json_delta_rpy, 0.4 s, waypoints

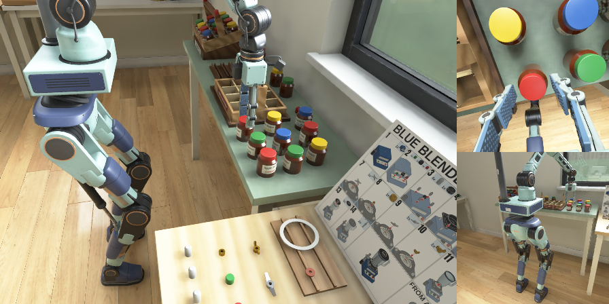R 503 -204 885, 0 0 -100, 6 -100 0, 60. Base. Camera 263 -1040 1395, 18 78 -60, 98 -19 4

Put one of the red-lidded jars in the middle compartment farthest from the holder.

{"arm": {"position": {"x": 0.0, "y": 0.0, "z": -6.0}, "rotation": {"roll": 0.0, "pitch": -0.2, "yaw": 0.0}}, "base": {"forward": -0.1, "left": -0.1, "turn_left": 0.0}}
